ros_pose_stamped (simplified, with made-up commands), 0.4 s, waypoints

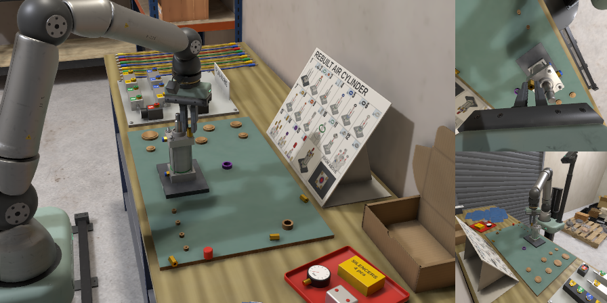R 471 221 1046, 0 0 -100, -87 50 0, 13. Base. Camera 244 -1004 1667, 23 84 -49, 96 -26 -1
pose: {position: {x: 0.4713, y: 0.2208, z: 1.0457}, orientation: {x: 0.500, y: -0.866, z: 0.001, w: 0.003}}
gripper: {position: 0.0129}
base: {forward: 0.0000, left: 0.0000, turn_left: 0.000}

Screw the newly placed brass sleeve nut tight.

pose: {position: {x: 0.4714, y: 0.2208, z: 1.0467}, orientation: {x: 0.501, y: -0.866, z: 0.001, w: 0.003}}
gripper: {position: 0.0279}
